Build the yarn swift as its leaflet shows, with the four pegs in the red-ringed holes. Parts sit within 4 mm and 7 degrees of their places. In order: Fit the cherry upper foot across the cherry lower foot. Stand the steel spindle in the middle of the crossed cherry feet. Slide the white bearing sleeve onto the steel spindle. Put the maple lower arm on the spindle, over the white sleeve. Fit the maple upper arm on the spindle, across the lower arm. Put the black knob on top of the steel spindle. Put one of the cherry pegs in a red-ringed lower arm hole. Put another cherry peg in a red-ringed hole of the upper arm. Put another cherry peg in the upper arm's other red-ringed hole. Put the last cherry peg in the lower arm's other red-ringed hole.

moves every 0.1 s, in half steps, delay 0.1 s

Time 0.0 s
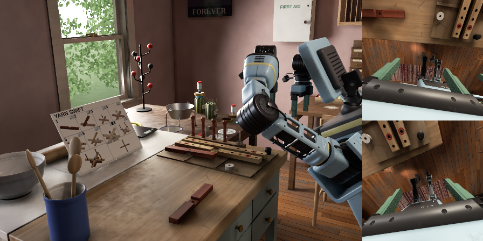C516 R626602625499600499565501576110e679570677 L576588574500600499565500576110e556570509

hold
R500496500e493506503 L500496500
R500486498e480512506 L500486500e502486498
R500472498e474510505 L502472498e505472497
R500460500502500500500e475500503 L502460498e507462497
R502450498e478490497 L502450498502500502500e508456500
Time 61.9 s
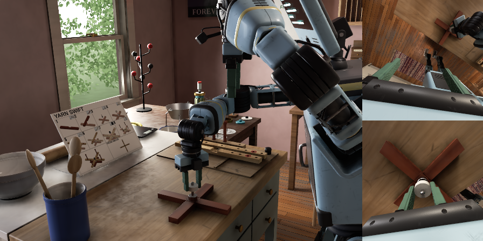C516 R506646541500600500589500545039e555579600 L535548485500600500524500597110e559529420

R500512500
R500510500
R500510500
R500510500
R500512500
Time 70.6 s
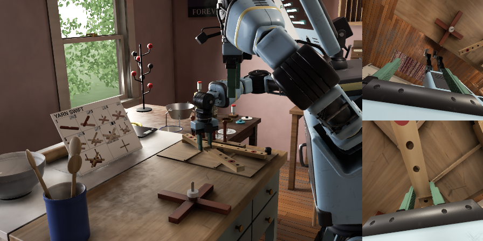C516 R522637619500600499592500540035e587572660 L535549485501600500524500597110e559529420

R488482430498536500500
R489482428498536500500
R489482428500536500500e463486462
R489482428500536500500e464484460
R488484430500538500500e466488458
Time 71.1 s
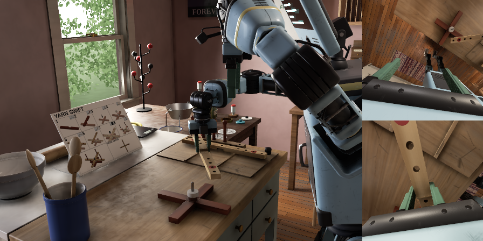C516 R519632599501600499600500506035e577570650 L535548485500600500524500597110e559529420

R489484428498538500500
R489484428498536502500
R489486424500536502500
R487486417500536500500
R485490407500532500500
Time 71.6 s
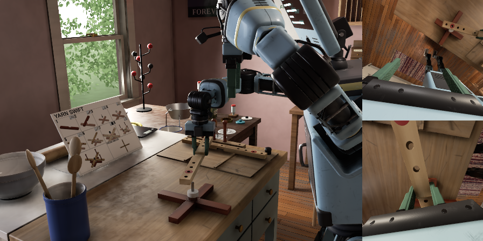C516 R516628580500600499596500471035e568567638 L535548485500600500524500597110e559529420

R482494400500528500500
R484504403500518502500
R488516414498508502500
R493528437
R494534462
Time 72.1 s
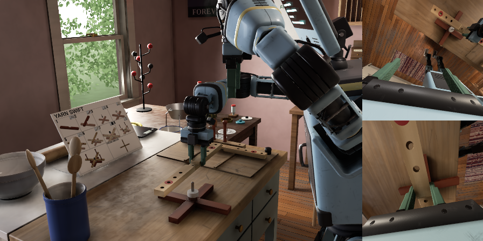C516 R511629553500600498587499451035e558569615 L535549485500600500524500597110e559529420

R495528483
R499520494
R500508500
R500502500500502500500
hold
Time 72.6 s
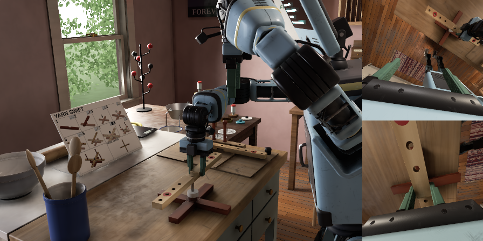C516 R511635549500600498587499451035e557572612 L535548485500600500524500597110e559529420

hold
hold
R502502500
R502506500
R504508501
R502508500500502500500
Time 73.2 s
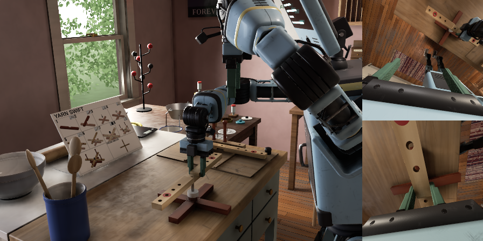C516 R511636549500600498587499451035e557572612 L535548485500600500524500597110e559529420

R502508498
R502508498
R500510500
R500510500
R500510500
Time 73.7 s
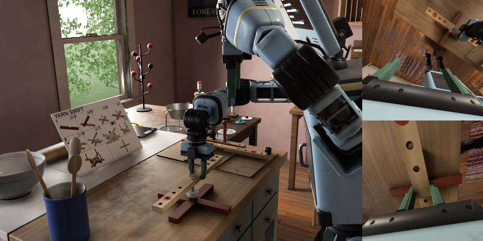C516 R511638549500600499586499450035e557574612 L535548485500600500524500597110e559529420

R500508498
R500508498
R500510500
R500510500
R500510500
